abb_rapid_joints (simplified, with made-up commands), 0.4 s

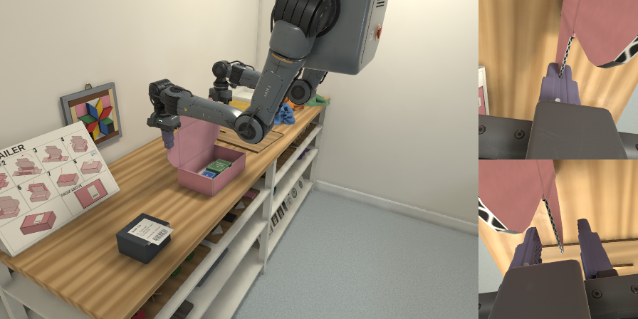R joints 16 -7 1 85 -11 -100 -79, 521 -174 1046, 1 8 -100, 100 1 1, 44. L joints 16 -7 3 85 -16 -100 -76, 520 177 1045, 0 -9 -100, -100 0 0, 2. Torso joints 771. Base. Camera -234 1028 1586, 42 -78 -47, -87 -49 3
T_ROB_R: MoveAbsJ [15.6,-6.8,1.2,84.9,-11.3,-100.3,-78.6], v10, fine, tool0;
T_ROB_R: g_MoveTo 43.8;
T_ROB_L: MoveAbsJ [15.7,-7.3,3.2,84.8,-15.6,-100.4,-75.6], v10, fine, tool0;
T_ROB_L: g_MoveTo 2.1;
Set_torso [770.9];
Set_base [0.0,0.0,0.0];

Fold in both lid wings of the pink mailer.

T_ROB_R: g_MoveTo 0.0;
T_ROB_L: MoveAbsJ [15.7,-7.3,3.3,84.8,-15.7,-100.5,-75.7], v10, fine, tool0;
T_ROB_L: g_MoveTo 0.0;
Set_base [0.0,-0.1,0.0];
